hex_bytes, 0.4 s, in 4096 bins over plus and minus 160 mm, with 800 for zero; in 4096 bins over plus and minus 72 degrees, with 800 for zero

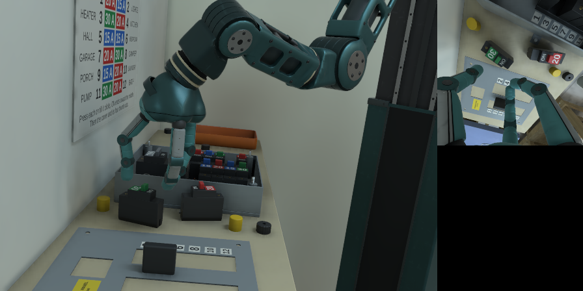R -61 208 638, -2 100 0, 99 1 -17, 37, tips 0 -62 153, 7 4 153, -8 5 153. Base. Camera 300, 2 23 97, 100 -10 0

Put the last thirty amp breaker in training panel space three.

8F670881B8018048BDC2E800800800800800800800800800800800800
